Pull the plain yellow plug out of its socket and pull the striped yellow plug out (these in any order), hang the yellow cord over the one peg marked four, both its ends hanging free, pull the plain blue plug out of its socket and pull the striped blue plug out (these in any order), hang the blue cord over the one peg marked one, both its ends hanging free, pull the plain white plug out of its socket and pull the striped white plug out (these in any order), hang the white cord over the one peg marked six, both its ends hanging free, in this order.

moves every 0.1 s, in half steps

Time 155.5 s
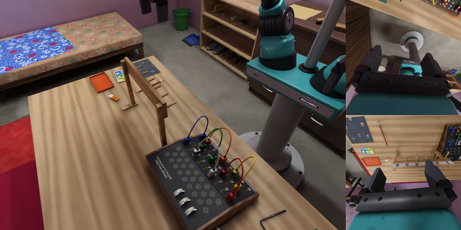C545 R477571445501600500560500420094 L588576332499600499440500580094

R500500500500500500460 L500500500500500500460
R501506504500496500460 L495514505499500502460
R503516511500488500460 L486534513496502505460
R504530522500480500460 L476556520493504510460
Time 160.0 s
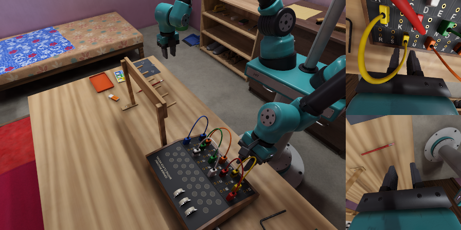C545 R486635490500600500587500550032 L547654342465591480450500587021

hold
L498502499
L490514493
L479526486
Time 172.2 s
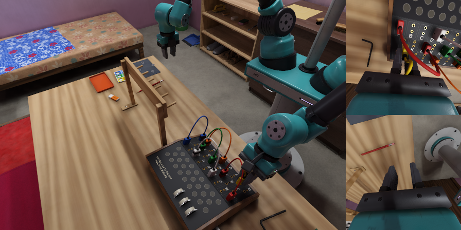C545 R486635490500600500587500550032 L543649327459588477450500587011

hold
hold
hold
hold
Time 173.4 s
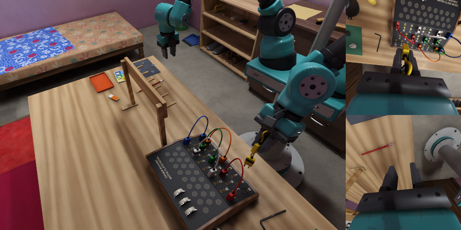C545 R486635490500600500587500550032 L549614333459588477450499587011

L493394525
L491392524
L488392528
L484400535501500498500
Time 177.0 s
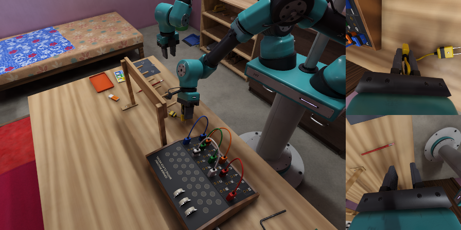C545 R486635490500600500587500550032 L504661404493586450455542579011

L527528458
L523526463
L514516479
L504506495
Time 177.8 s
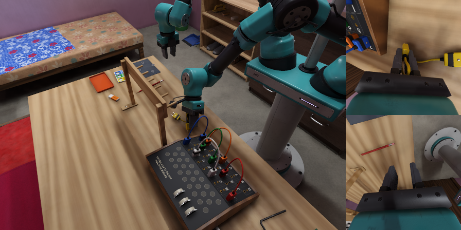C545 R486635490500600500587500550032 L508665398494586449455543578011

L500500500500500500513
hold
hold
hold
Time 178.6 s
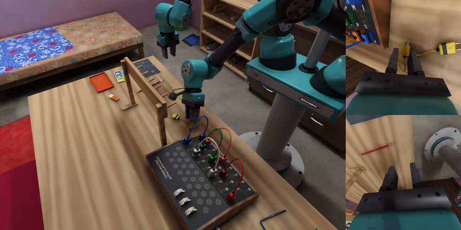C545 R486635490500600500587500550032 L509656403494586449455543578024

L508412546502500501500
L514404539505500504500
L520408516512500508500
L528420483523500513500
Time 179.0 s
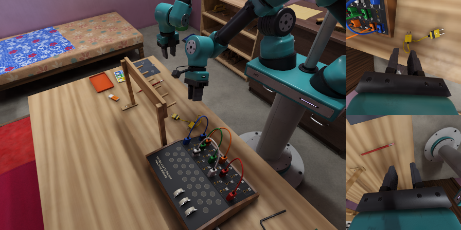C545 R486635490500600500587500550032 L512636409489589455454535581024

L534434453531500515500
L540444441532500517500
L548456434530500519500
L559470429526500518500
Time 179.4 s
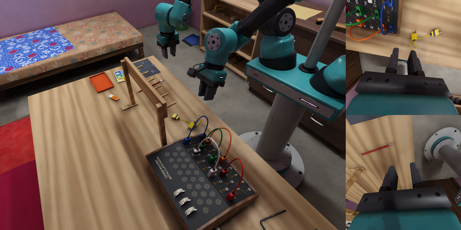C545 R486635490500600500587500550032 L522625396476594476451509587024

L569488426518500518500
L576508430508500515500
L580524437503500511500
L573532446498500508500
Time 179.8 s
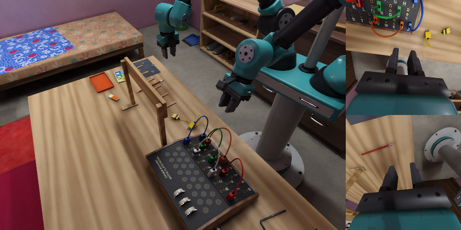C545 R486635490500600500587500550032 L539628381467592481450500587024

L567532453496500507500
L554526463498500506500
L539518474499500504500
L518508486
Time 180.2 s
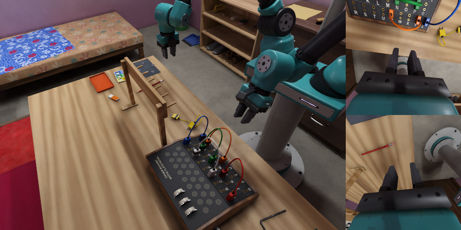C545 R486635490500600500587500550032 L549633374463591479450500587024

L505504495499500502500
L500502500
hold
hold
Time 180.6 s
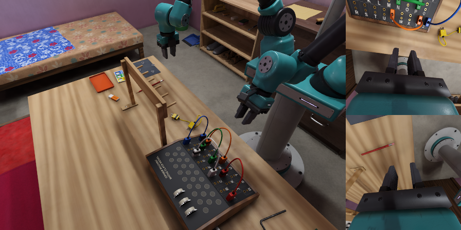C545 R486635490500600500587500550032 L549633374463591479450499587024

R505502489500508500500
R510504474500516500500
R514508458500522500500
R519510449500528500500
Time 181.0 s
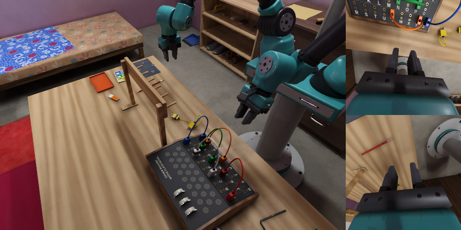C545 R488636484500600500592500538032 L549633374463591479450499587024

R523512442500534500500
R524512438500536500500
R521512439498534499500
R521512439498534499500
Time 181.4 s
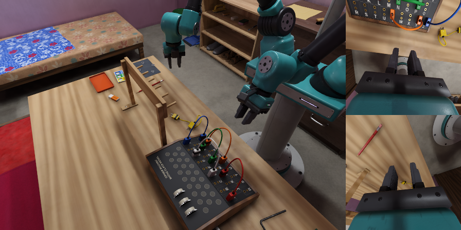C545 R493639470500600500599500512032 L549633374463591479450499587024

R521512439500536500500
R521510441500536500500
R523512440498536499500
R523512440498534499500
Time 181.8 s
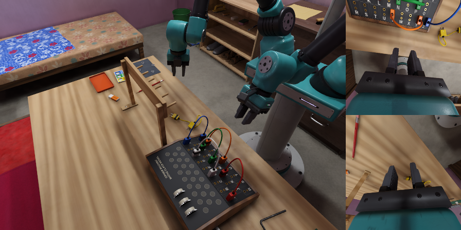C545 R498641457500600500599500485032 L549633374463591479450499587024

R521512439500534500500
R521512439501534498500
R521510439498536499500
R522512438498536499500
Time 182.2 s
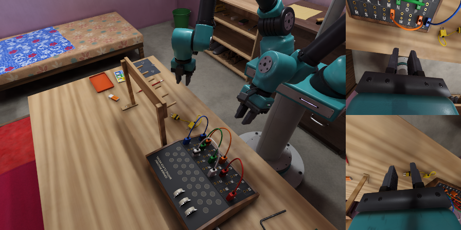C545 R503644444500600500591500459032 L549633374463591479450499587024

R524512436500534500500
R526516428500534500500
R529518421498532499500
R531524413498526499500
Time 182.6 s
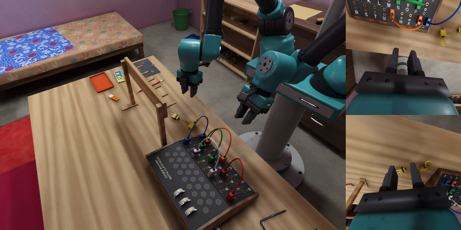C545 R509648427500600500578500438032 L549633374463591479450499587024

R534528410500516500500
R532526416500506500500
R526522430
R517516455
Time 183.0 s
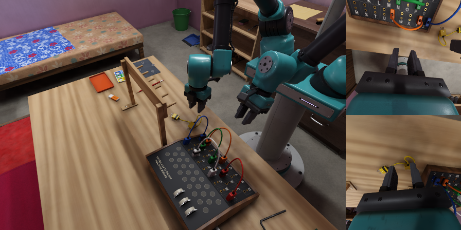C545 R515653410500600500575500434032 L549633374463591479450499587024

R509510476
R503504488
hold
hold
hold
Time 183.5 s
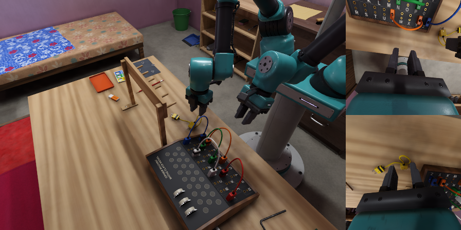C545 R516654408500600500575500434032 L549633374463591479450499587024

R499524504
R498550506
R498564506
R499558504
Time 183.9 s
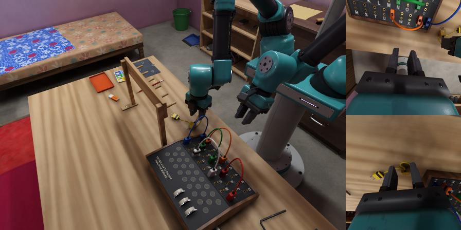C545 R515663409500600500575500434032 L549633374463591479450499587024

R499544504
R499528502
R498522499
R498520499
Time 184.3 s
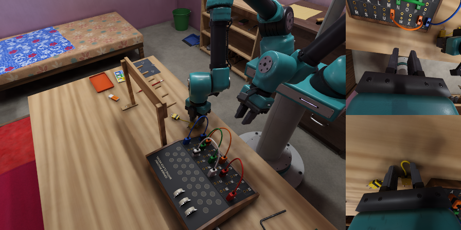C545 R515670409500600500575500434032 L549633374463591479450499587024

R500512500
hold
hold
hold
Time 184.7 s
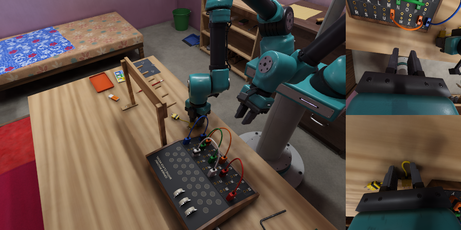C545 R515671409500600500575500434032 L549633374463591479450499587024

R500490500
R500478500500500500468
R500482500
R500492500
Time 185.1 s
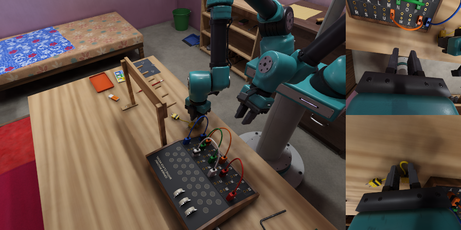C545 R515668409500600500575500434019 L549633374463591479450499587024

hold
hold
hold
R500496500
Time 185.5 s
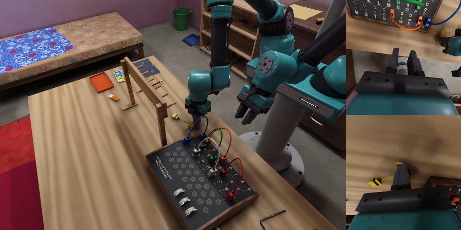C545 R515668409500600500575500434000 L549633374463591479450499587024

R500474500
R500448500
R498428499
R495420503502496501500
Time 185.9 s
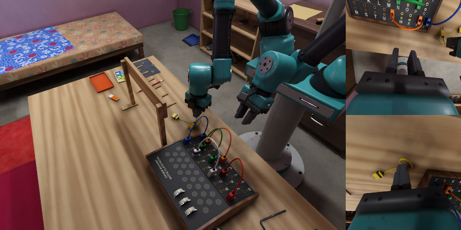C545 R515658409500600499575500434000 L549633374463591479450499587024

R490422507501488502500
R480430511501480504500
R475442514500474506500
R473456515502472507500
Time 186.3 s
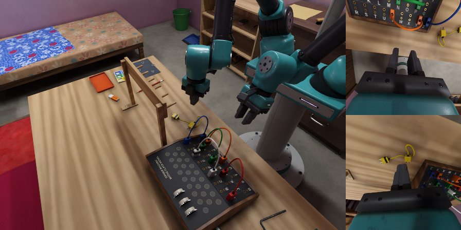C545 R511643412497600500584502445000 L549633374463591479450499587024

R472466517502472507500
R473472515500472506500
R473474513500472506500
R473476513500472506500
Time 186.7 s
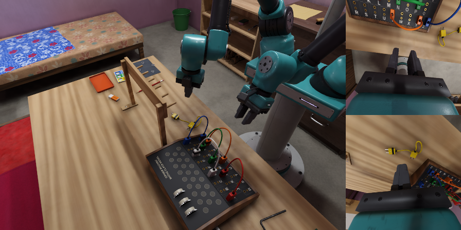C545 R505636415492600499593507465000 L549633374463591479450499587024

R473478515502472507500
R472478517502472507500
R473478515500472506500
R473478515500472506500
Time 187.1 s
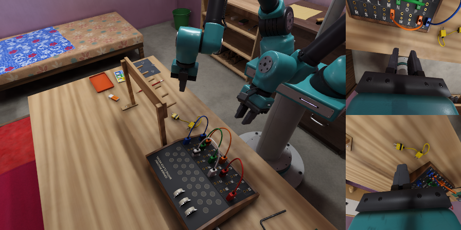C545 R499631418488599498598512485000 L549633374463591479450499587024

R473478515500470506500
R473478513500472506500
R473478513500472508500
R473478515502472509500
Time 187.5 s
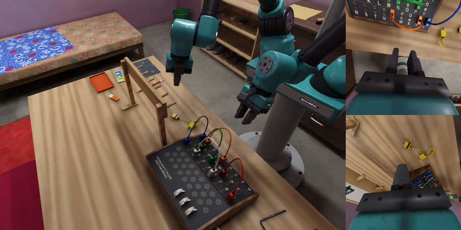C545 R494627421484599495599516505000 L549633374463591479450499587024

R475478516502472507500
R473478513500472506500
R473478513500472506500
R473478515500472506500
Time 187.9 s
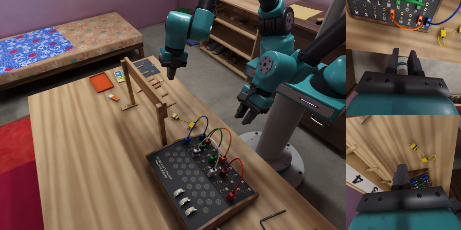C545 R487621425480598491593521529000 L549633374463591479450499587024

R475478514500474506500
R475480514500474506500
R481486509501480504500
R488490507501486504500
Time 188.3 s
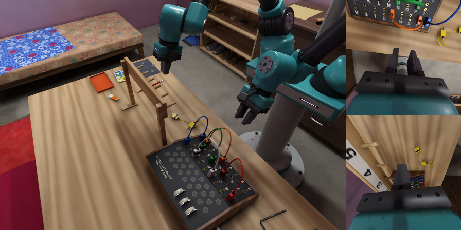C545 R482617427478597488586525545000 L549633374463591479450499587024

R495494503
hold
hold
R500500500
R502502499501498498526
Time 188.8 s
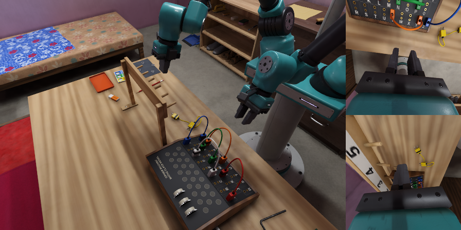C545 R482616428478597487584526548000 L549633374463591479450499587024

R510518494503492497500
R522536489506484493500
R533556485509476490500
R541568480512470489500
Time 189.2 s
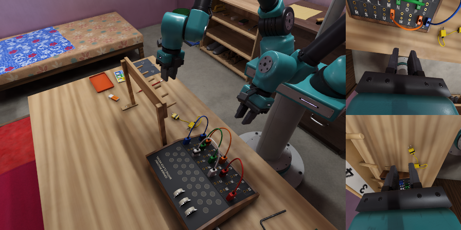C545 R487626425485598490577518561026 L549633374463591479450499587024

R543572479512468489500
R543572479512468489500
R544576477512470487500
R543580473512470487500
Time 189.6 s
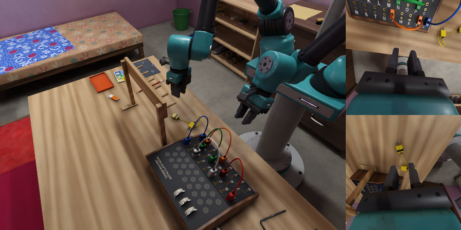C545 R497642420496600497562505579026 L549633374463591479450499587024

R535586466509476490500
R524588461506484493500
R512572464
R506552471500498500500
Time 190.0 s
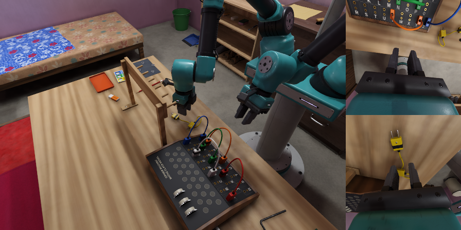C545 R502659412500600500553500585026 L549633374463591479450499587024

R500528484
R500512494
hold
hold
hold
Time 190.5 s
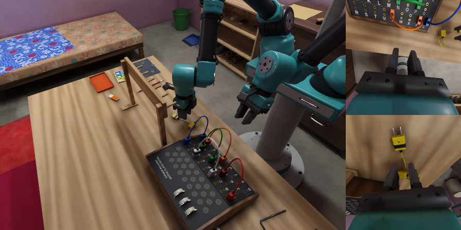C545 R502662411500600500553500585026 L549633374463591479450499587024

R499522502
R501544502
R501544502
R500530500
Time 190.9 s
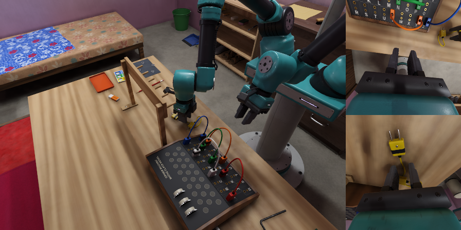C545 R502668411500600500553500585026 L549633374463591479450499587024

R500524500
R500520500
R500512500
R500506500
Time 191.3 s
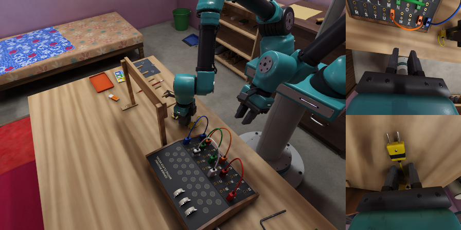C545 R502672411500600500553500585026 L549633374463591479450499587024

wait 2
R500504500
R500502500500500500474
R500500500
hold
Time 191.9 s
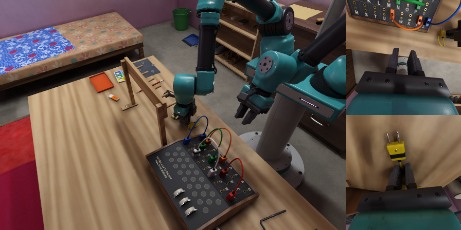C545 R502672411500600500553499585008 L549633374463591479450499587024

hold
hold
hold
R500496500
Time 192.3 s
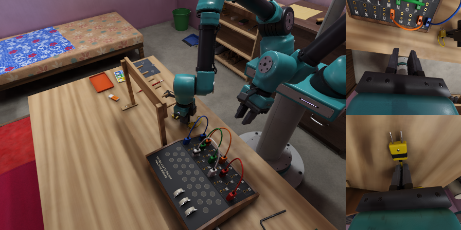C545 R502672411500600500553500585003 L549633374463591479450499587024

R509474498500508500500
R518448495500516500500
R523428492500520500500
R526420491500522500500
